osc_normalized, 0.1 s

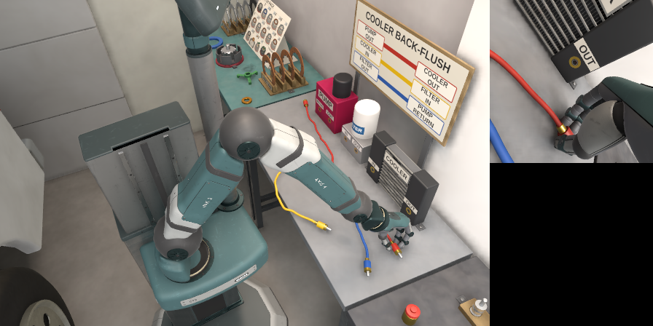R 250 520 782, 24 4 -97, 6 100 6, 13, tips 14 30 125, 21 58 126, 4 59 126. Base. Camera 609 -14 1696, -66 25 -71, 44 89 -10

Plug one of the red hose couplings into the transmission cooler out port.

[-0.002, 0.001, 0.027, -0.014, -0.007, 0.014, 1.00, 0.000, 0.000, 0.000, 0.000, 0.000, 0.000, 0.000, 0.000, 0.000, 0.000, 0.000, 0.000]
